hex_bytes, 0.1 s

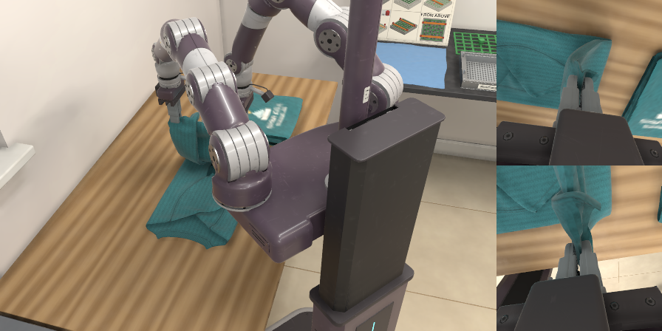R -54 862 1197, 0 100 -1, 29 1 96, 8. L -263 862 1261, 0 100 0, 29 0 96, 7. Base. Camera 1090, -3 65 76, 100 4 0

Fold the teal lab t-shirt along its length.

8027F17FC800800800F197FF7F17FA800800800F23800800800
